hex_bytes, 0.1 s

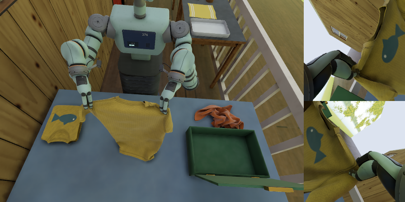R -215 509 293, -2 91 -40, 36 -37 -86, 0, tips 13 37 102, 19 46 105, 3 46 104. L 76 510 281, -1 92 -40, 43 37 83, 0, tips 12 -37 103, 17 -48 104, 3 -48 104. Base. Camera 1697, 4 85 53, 100 -5 0

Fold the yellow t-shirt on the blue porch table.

7C788779C7D07F0836FFF8008008008008008008008008007B977C79F8387F07C3FFF800800800800800800800800800800800800
